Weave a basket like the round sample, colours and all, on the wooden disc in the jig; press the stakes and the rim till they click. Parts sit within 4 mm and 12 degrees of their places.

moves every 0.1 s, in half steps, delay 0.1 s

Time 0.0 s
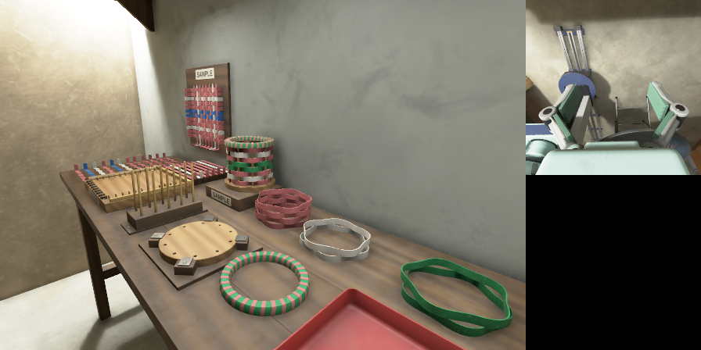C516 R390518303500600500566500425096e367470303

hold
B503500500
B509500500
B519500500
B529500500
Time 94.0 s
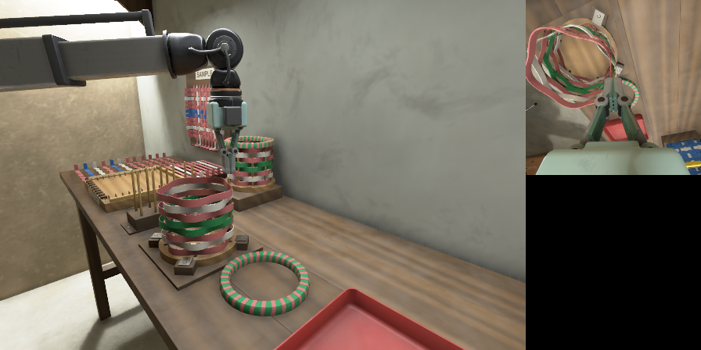C516 R482538395500600500592500540000e457483391

R500526500
R500524500
R500520500
R502524500
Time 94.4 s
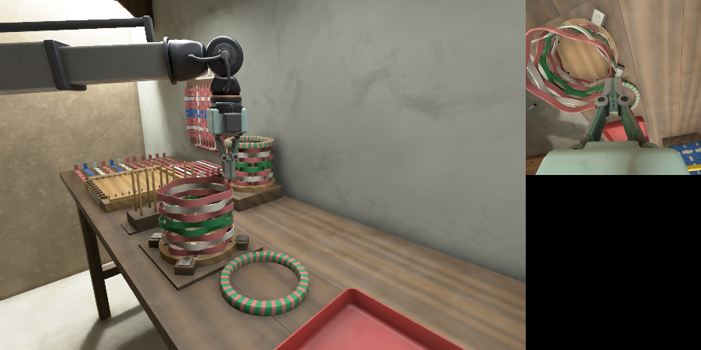C516 R482541395500600500592500540000e457486391

hold
hold
hold
R502498500
R500478502500502502514
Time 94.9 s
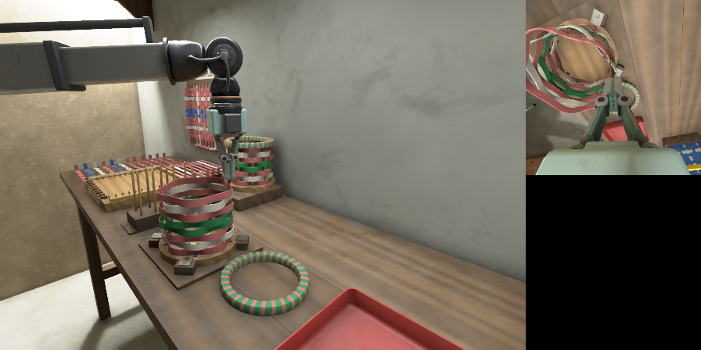C516 R482541395501600500592499540000e457486391

R487474504500504502500
R466476508500510500500
R434488517500520500500
R406498526500530500500
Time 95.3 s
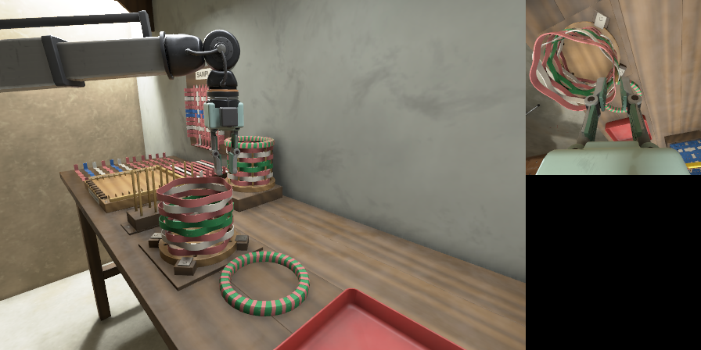C516 R479538396500600500593500537020e456483392

R385500532500536500500
R376500535500538500500
R374500537500540500500
R374500537500540500500
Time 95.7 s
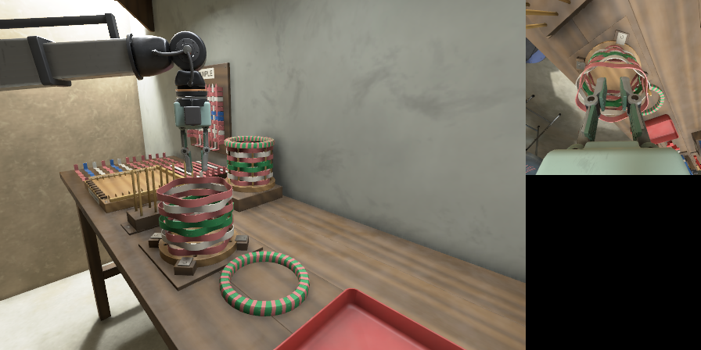C516 R461538401500600500598500518020e439483395

R372500536500540500500
R374500535502540500500
R378500533502538502500
R387500531502536502500
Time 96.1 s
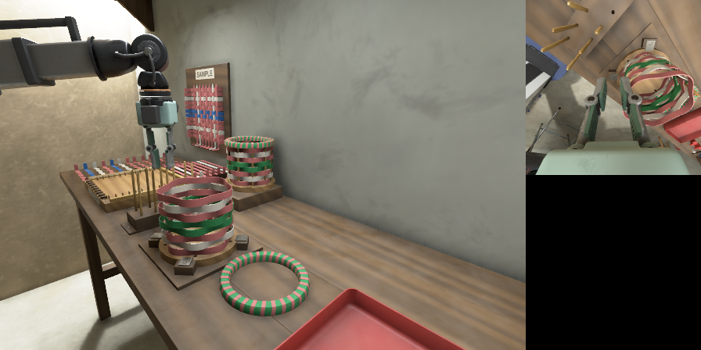C516 R440538407501600500600499495020e418484400

R410500525500528502500
R436500517500520500500
R464500510
hold
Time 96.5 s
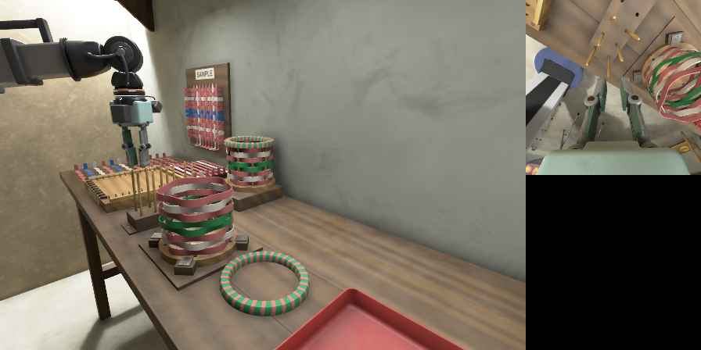C516 R426538411500600500598500480020e403484403

hold
hold
hold
R502512500
R502522500
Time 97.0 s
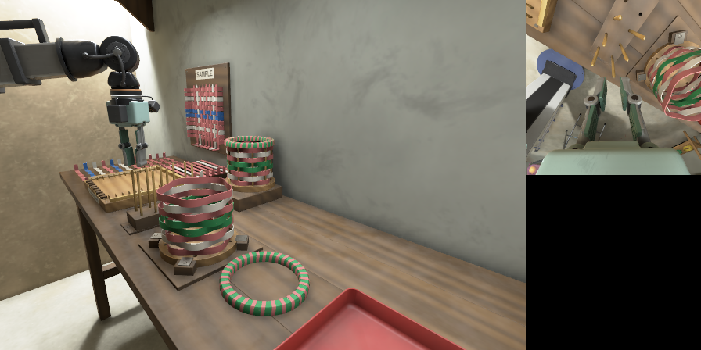C516 R425538411500600500598500479020e401484403

R502534500
R500538500
R500534500
R500526500
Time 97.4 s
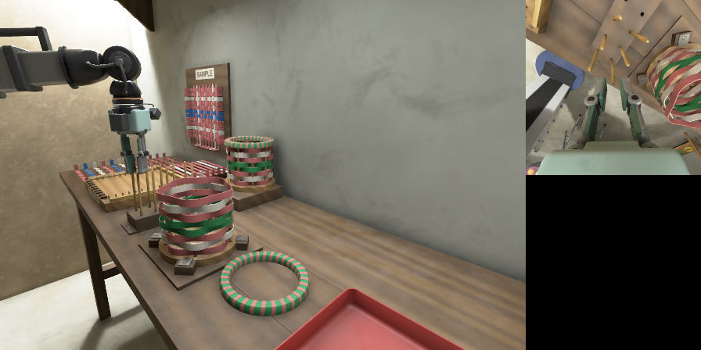C516 R425542411500600500598500479020e401487403

hold
R500506500
hold
R500502500500502500480
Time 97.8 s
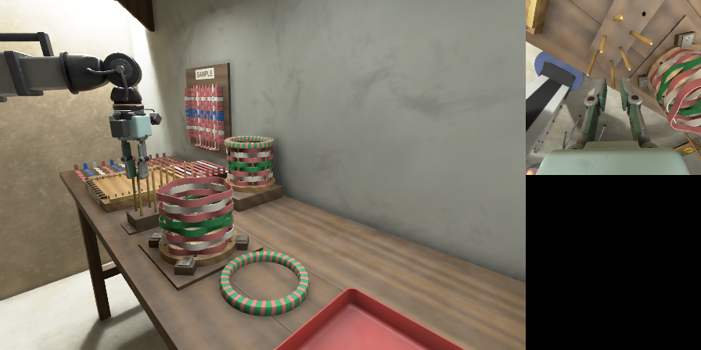C516 R425545411500600500598500479020e401490403

hold
hold
hold
hold
hold
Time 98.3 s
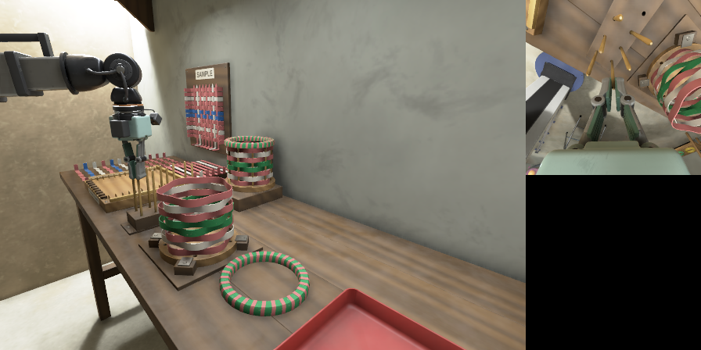C516 R425546411500600500598500478005e401490403

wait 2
R500482500
R502460498
R507424493
R514394488
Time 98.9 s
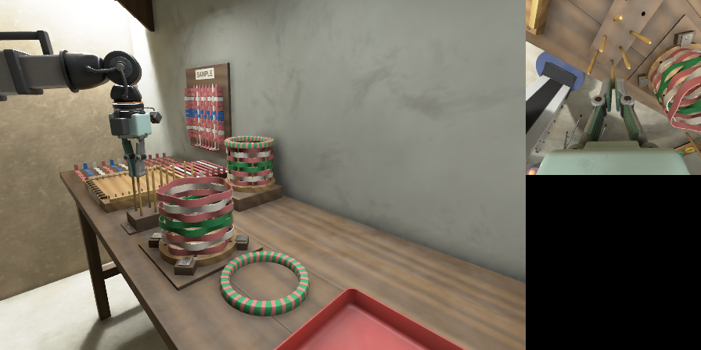C516 R425543411500600500598500478004e401488403

R524374482
R527366476
R531366473
R531370473500498502500
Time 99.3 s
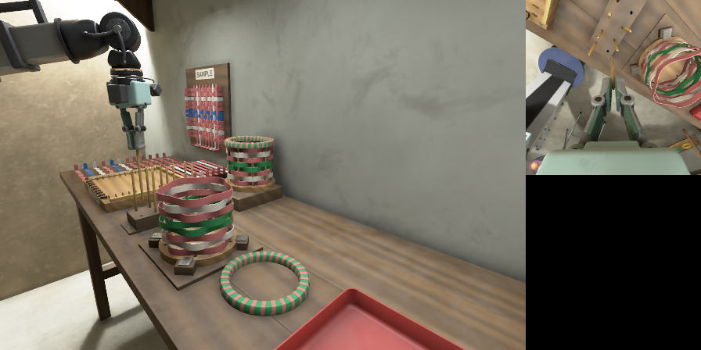C516 R428525409501600500598500478005e404473401

R529390477
R524418478
R529452473
R538482466
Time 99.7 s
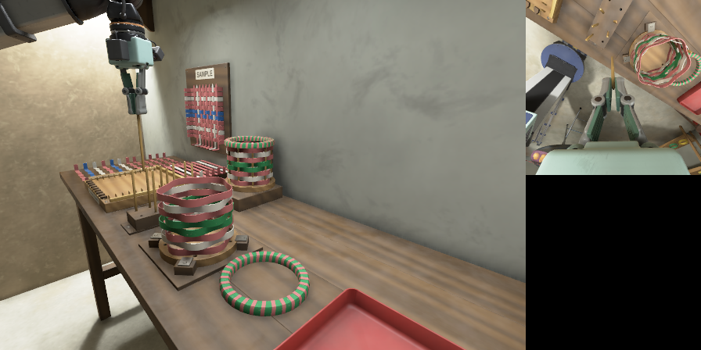C516 R433506405500600500598500479005e410457398

R558502449
R574512438
R569512441
R555510453
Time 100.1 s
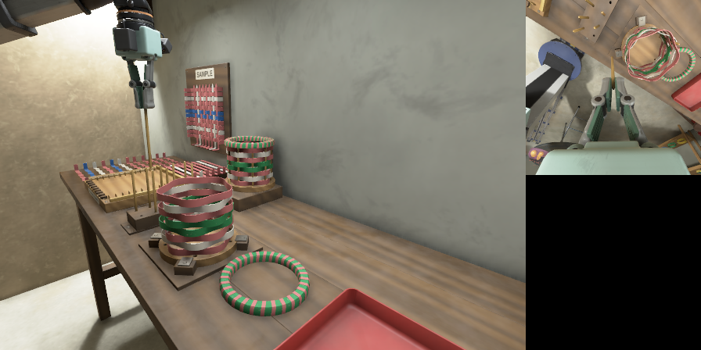C516 R439504399499600500598501479005e418455393

R531514473
R515518486
R505516497
hold
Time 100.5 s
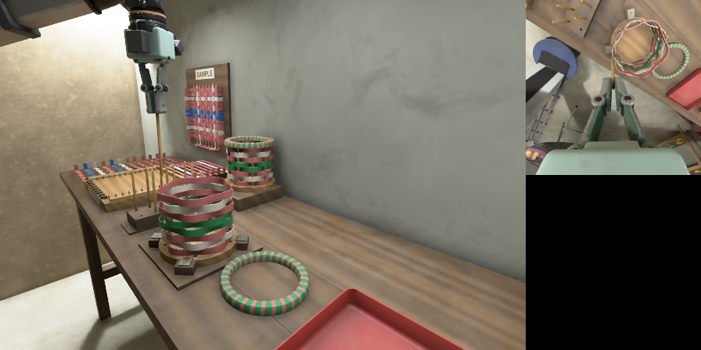C516 R448507391499600500598501479005e425457388

R500504500
hold
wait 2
R500502500498500498500
R500506502499500496500
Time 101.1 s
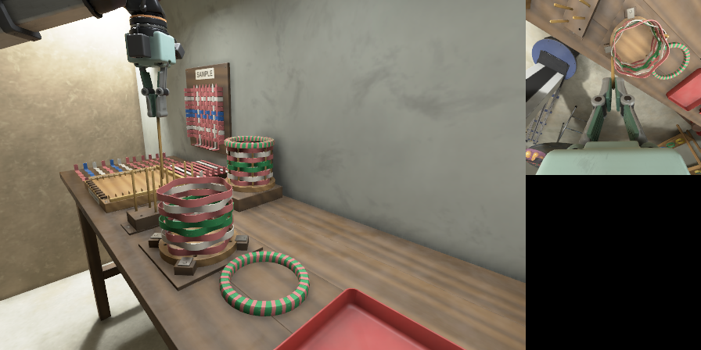C516 R448508391500600500598500479005e425458388

R500514502499500496500
R500522502
R500536500
R500548500
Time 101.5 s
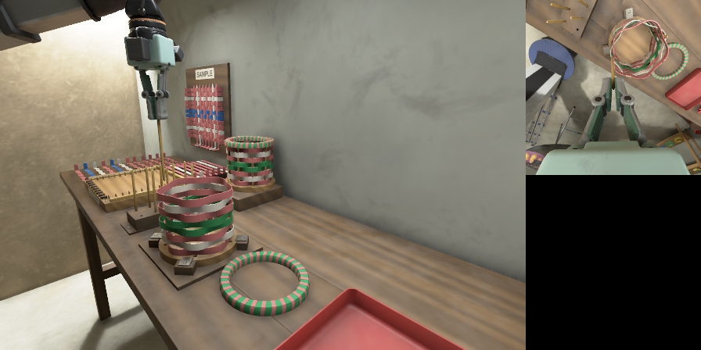C516 R448510392502600499598498479005e423460388

R500560500
R500568500
R500572500
R500574500
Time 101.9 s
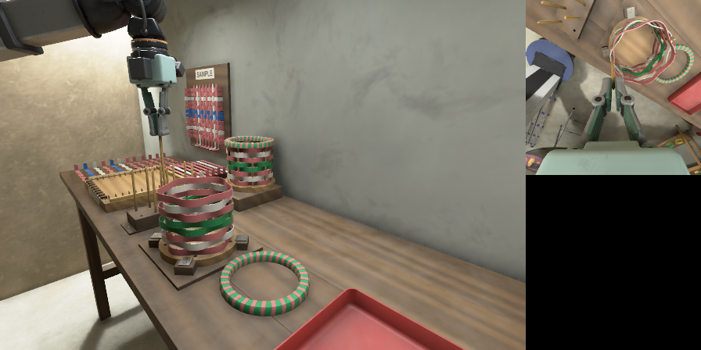C516 R448519392502600499598498479005e423467388

R500574500
R500574500
R500572500
R500566500
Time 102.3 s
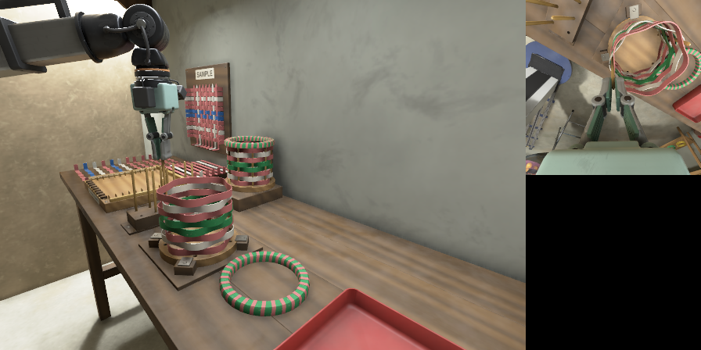C516 R448531392502600499598498479005e423478388

R500556500
R500542500
R500526500
hold
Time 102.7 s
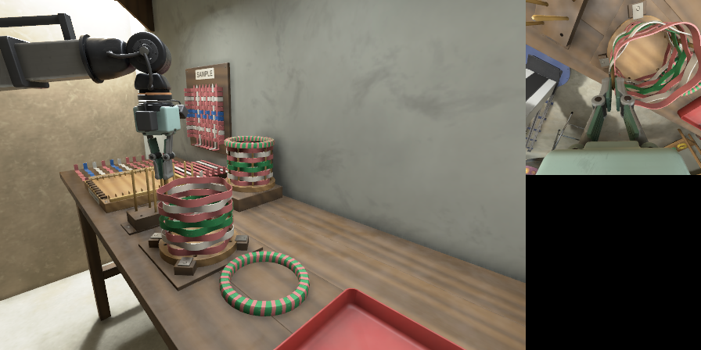C516 R448540392502600499598498479005e423486388

hold
hold
hold
R500500500500500500510
R500500500500500500507
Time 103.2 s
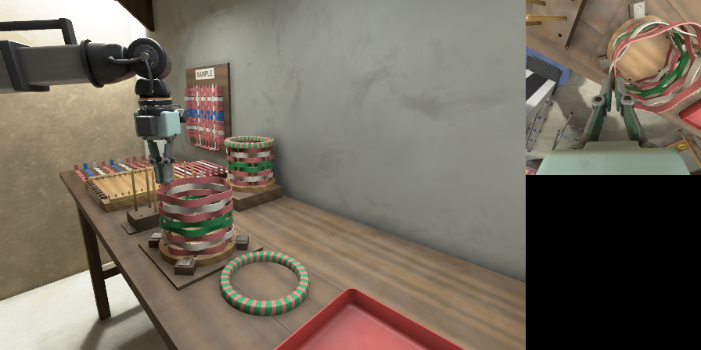C516 R448542392502600499598498479005e423487388

hold
hold
R500492500
R500478500502500502500
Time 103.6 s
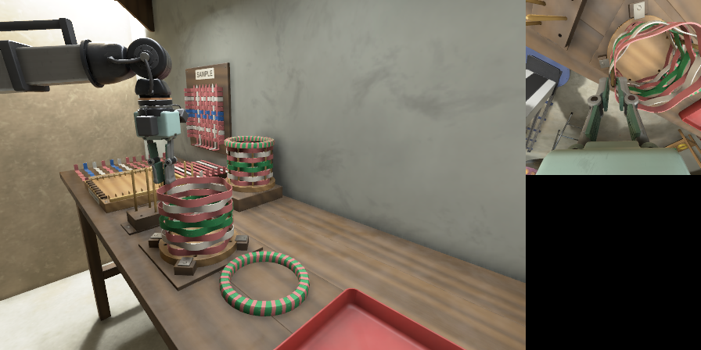C516 R448542392502600499598498479013e423487388

R500472500
R500478500
R500488500500500502500
hold
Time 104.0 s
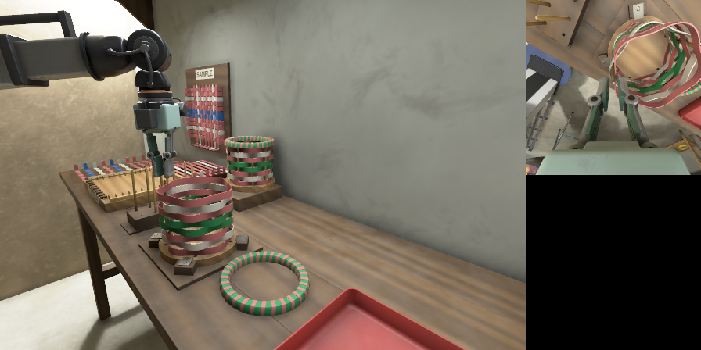C516 R448539392501600500598499479013e423484388

hold
hold
R500500500500500500487
hold
hold
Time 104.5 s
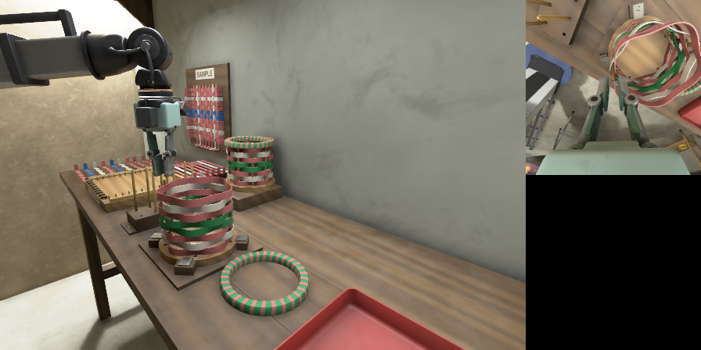C516 R448538392500600500598500479013e424484388

hold
hold
hold
R500504500
R500514500
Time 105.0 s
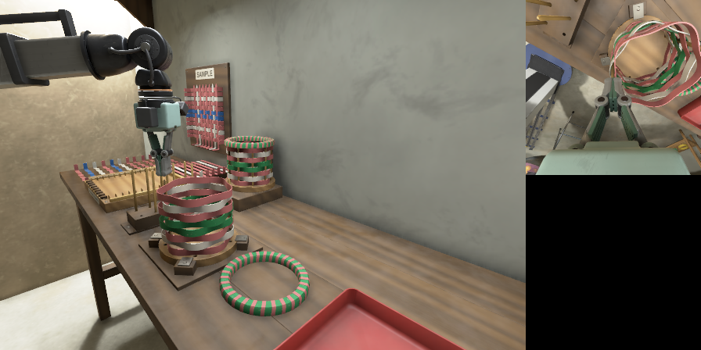C516 R448538392500600500598500479000e424484388

R500522500
R500524500
R500524500
R502522500
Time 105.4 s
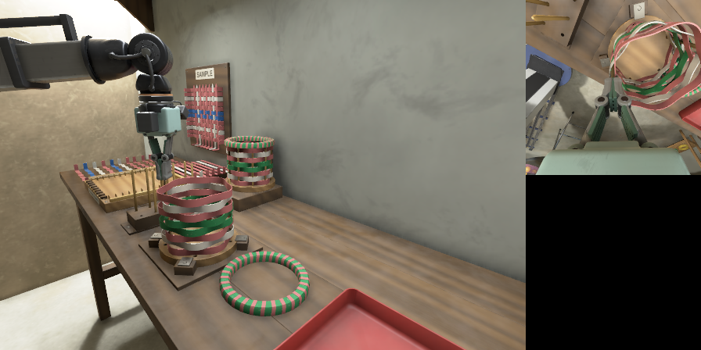C516 R448541392500600500598500479000e423486388

R502524500
hold
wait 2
R502498500
R502478502500502502514
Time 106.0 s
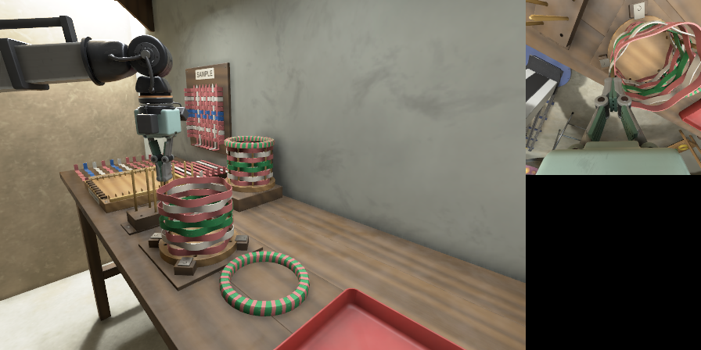C516 R448541391501600500598499479000e424487388

R498474512500506502500
R490476523500514500500
R484488544500524500500
R481496562500536500500
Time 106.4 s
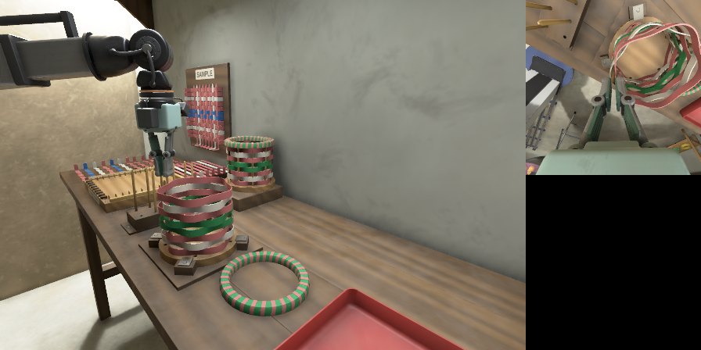C516 R448538393500600500597500476016e424484389

R477498575500544500500
R476500581500546500500
R473500583502548500500
R473500583502548500500
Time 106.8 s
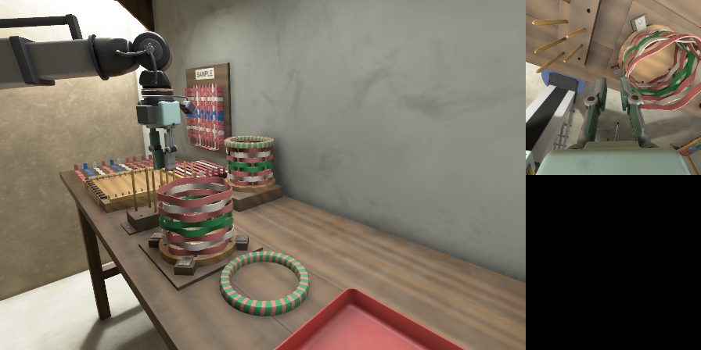C516 R445538404500600499590500455020e420483399

R474500581502548500500
R477500575500544500500
R481500562500536500500
R486500544500526500500
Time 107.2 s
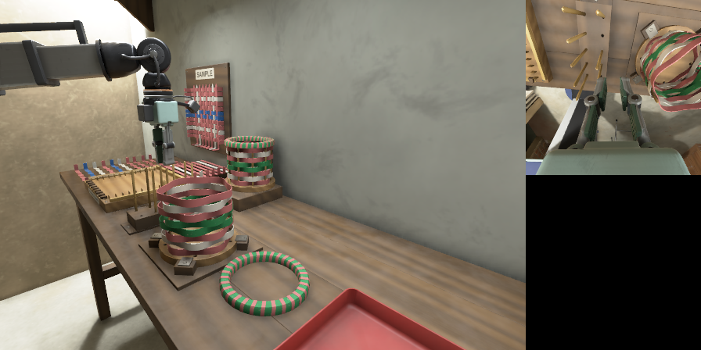C516 R441538416500600500577500436020e417483409

R492500525
hold
hold
hold
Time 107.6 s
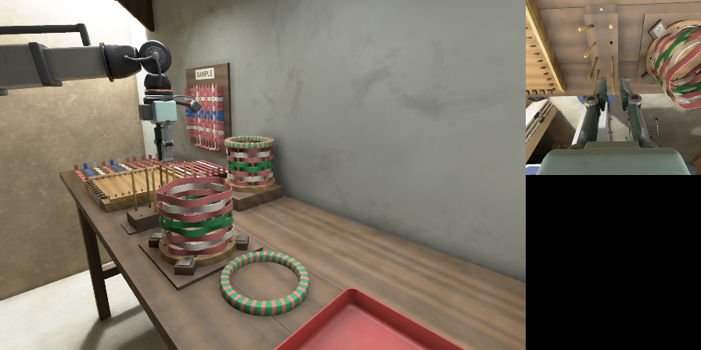C516 R439538423500600500567500425020e415483414

hold
R502512500
R502522500
R502534500
R502540500
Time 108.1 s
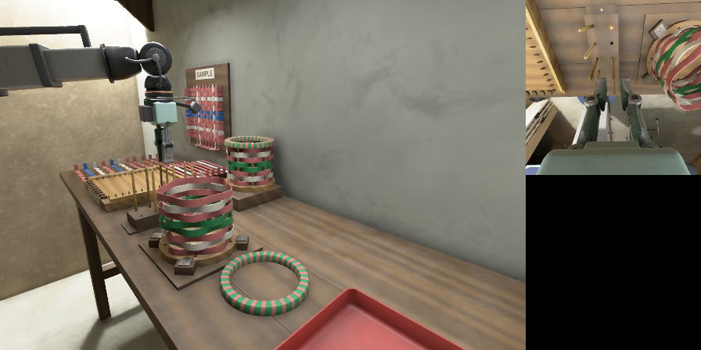C516 R439538423500600500566500425020e415485414

R500536500
R500526500
R500514500
hold
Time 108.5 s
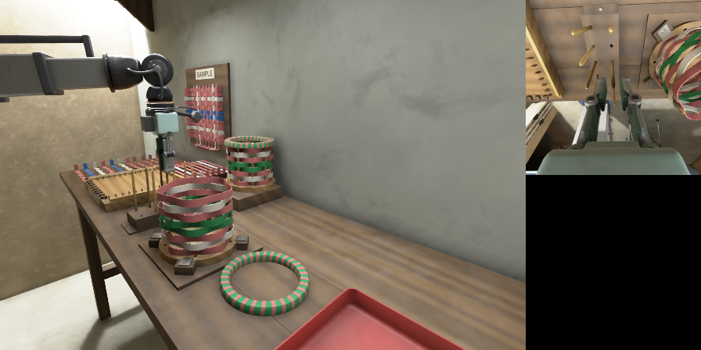C516 R439545423500600500567500425020e415489414

hold
R500500500500500500480
hold
R500500500
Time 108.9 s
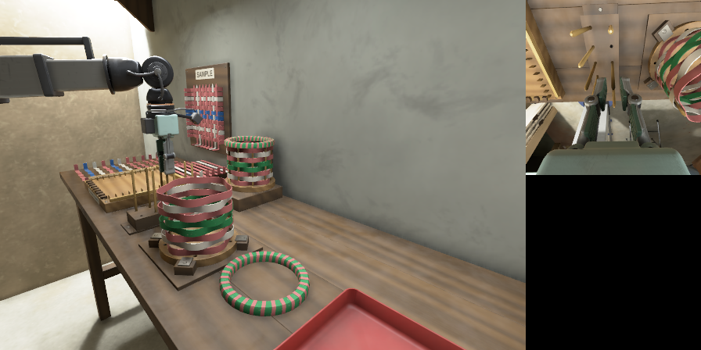C516 R439545423500600500567500425020e415490414

hold
hold
hold
R500482500
R500458498
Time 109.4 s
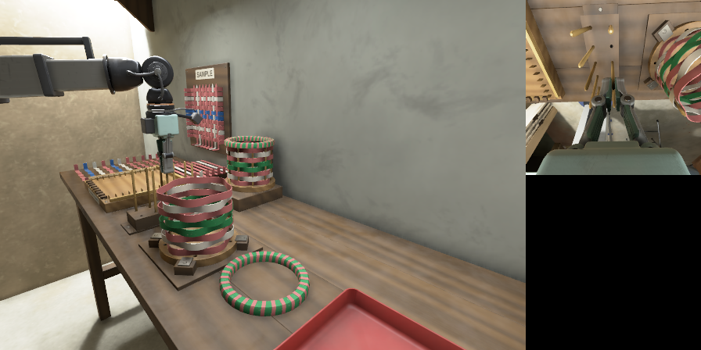C516 R439545423500600500567500425004e415490414

R503420494
R508390489
R513370482
R519362475
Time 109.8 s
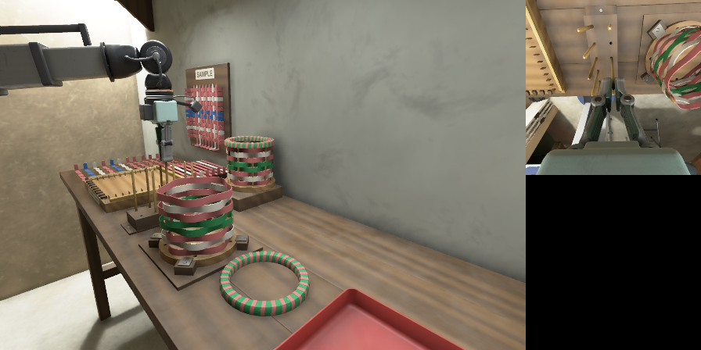C516 R439535422500600500567500425004e416481414

R531368461
R544382445
R563410422
R576438404
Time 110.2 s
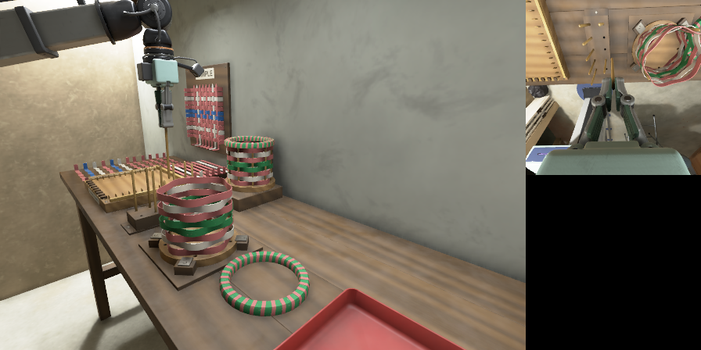C516 R444513417500600500567500425004e421463409

R586466391
R589486386
R592496384
R592500384
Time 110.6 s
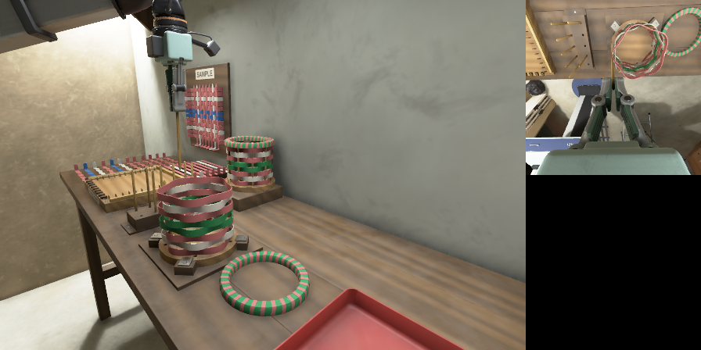C516 R457506400500600500567501425004e433456396

R589500388
R584500395
R566500414
R548502437
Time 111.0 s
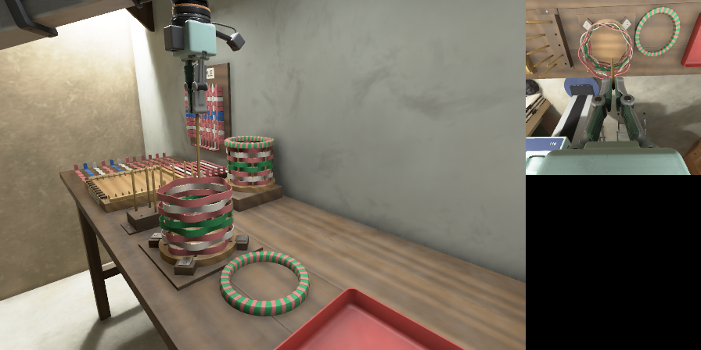C516 R470506384500600500567500425004e447455380

R526508466
R513516484
hold
hold
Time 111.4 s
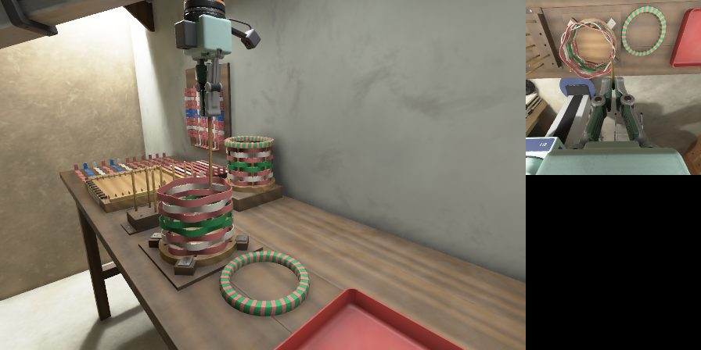C516 R477507374500600500567500425004e453456373

R500504500
hold
hold
hold
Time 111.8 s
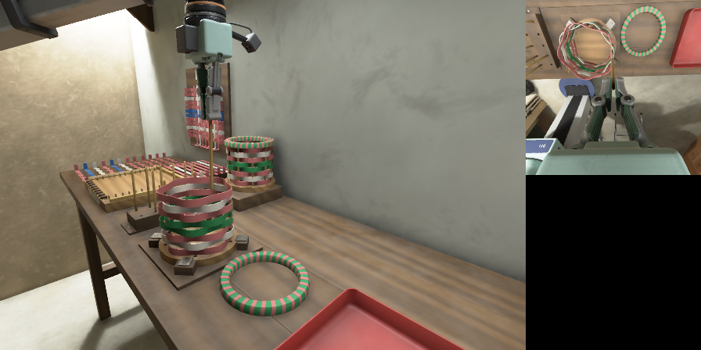C516 R478508374500600500567500425004e453457373

R500502502501500496500
R500506502501500492500
R500514502
R500522500
R500536500
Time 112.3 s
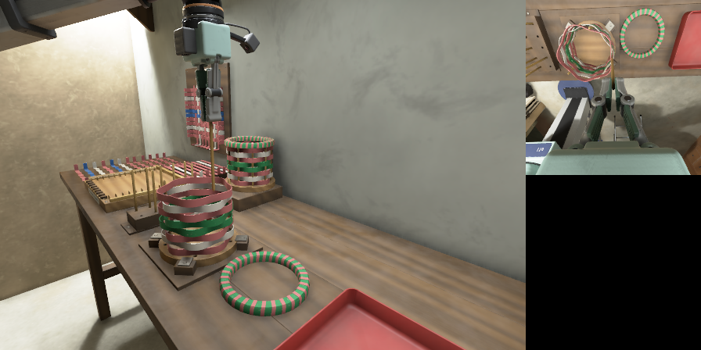C516 R478509374503600500567498425004e452458373

R500548500
R500560500
R500568500
R500572500
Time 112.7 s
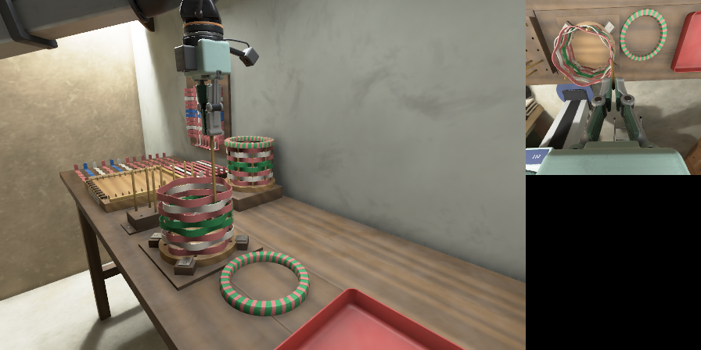C516 R478516374503600501566498425004e451464373

R500574500
R500574500
R500574500
R500572500
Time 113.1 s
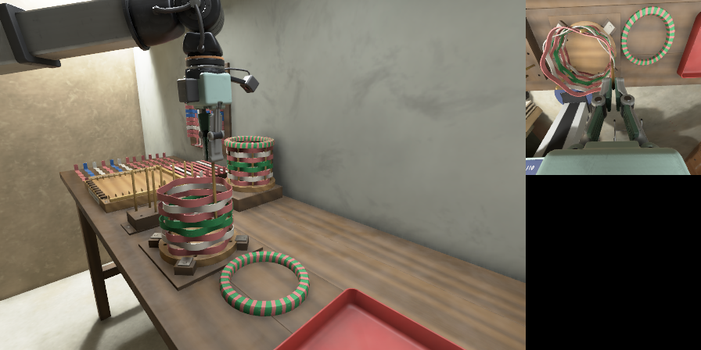C516 R478528374503600501566498425004e451474373

R500566500
R500556500
R500542500
R500526500
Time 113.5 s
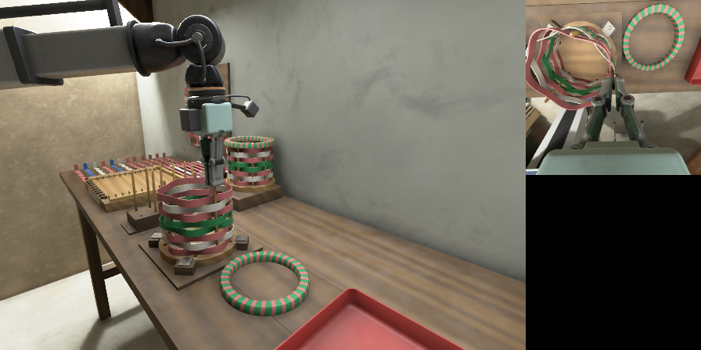C516 R478539374503600501566498425004e451484373

hold
R500504500
hold
hold
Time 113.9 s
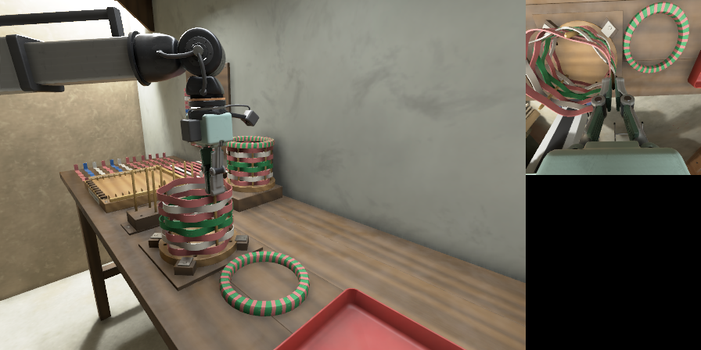C516 R478542374503600500566498425004e451487373

hold
R500500500500500500510
R500500500500500500507
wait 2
R500492500500500502500
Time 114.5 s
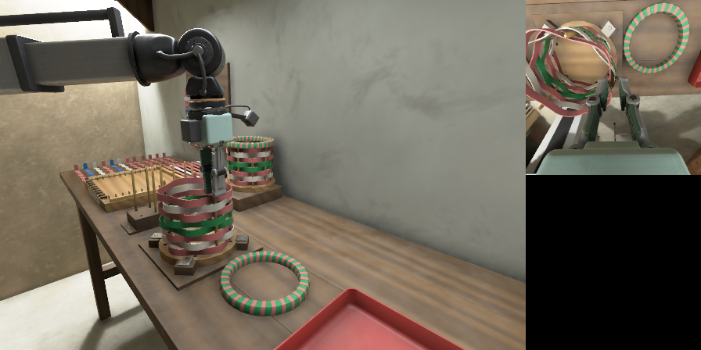C516 R478542374503600500566498425016e451487373

R500478500499500506500
R500470500499500508500
R500476500
hold
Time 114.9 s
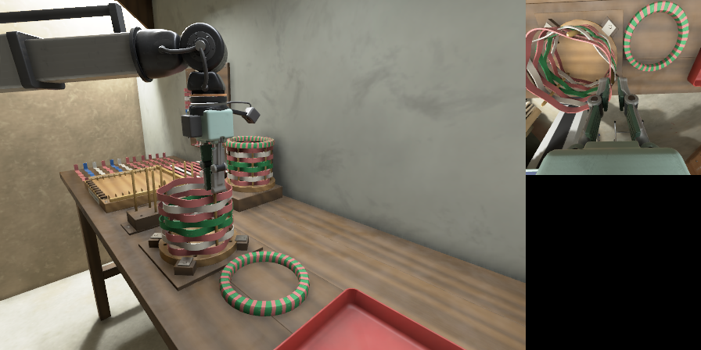C516 R478540374502600500567499425013e452485373

hold
hold
R500500500500500500487
hold
hold
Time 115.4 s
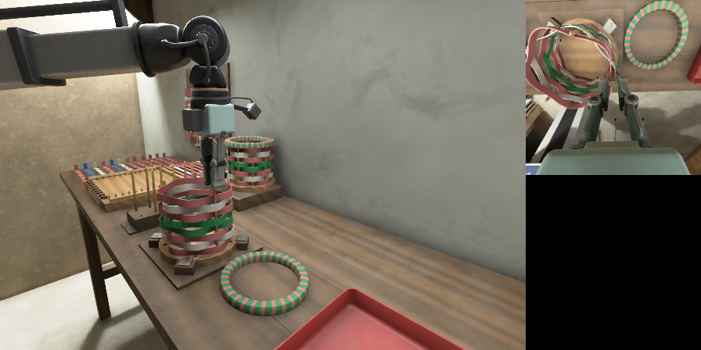C516 R478538374500600500567500425013e453483373

hold
R500502500
R500510500
R500518500
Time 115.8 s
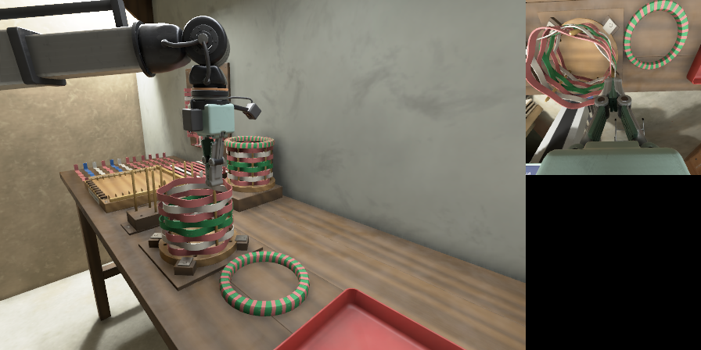C516 R478538374500600500567500425000e453483373

R502524500
R502524500
R502522500
R502524500
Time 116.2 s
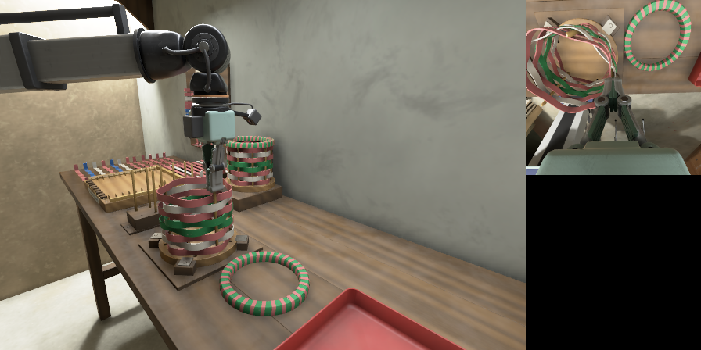C516 R478541374500600500567500425000e453486373

R502524500
hold
hold
R502500500
R500478502500500500514
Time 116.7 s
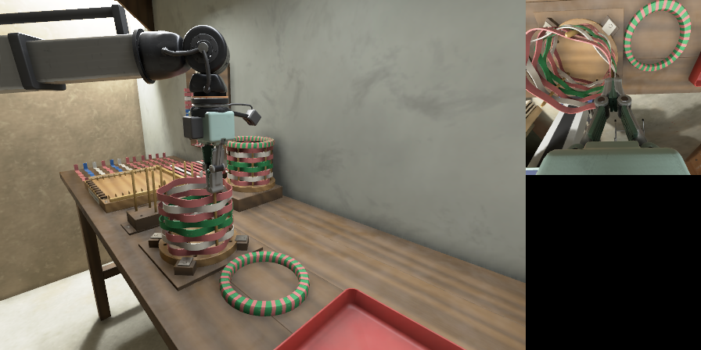C516 R478541374500600500567500425000e453486373

R495474517500504500500
R483476538500512500500
R469488572500522500500
R458498598500530500500
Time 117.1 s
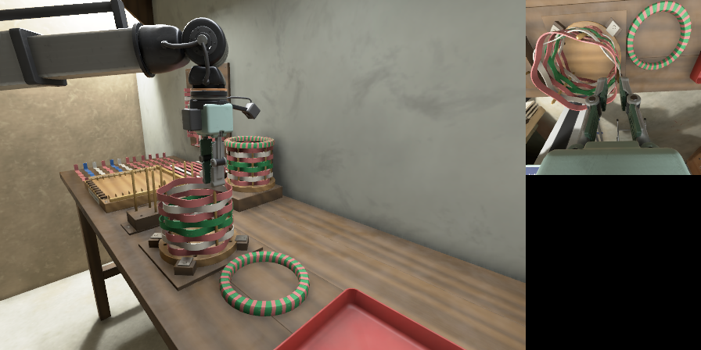C516 R477538376500600500565500424018e452483375

R449498619500536500500
R445500628500538500500
R444500632500538500500
R444500632502538500500
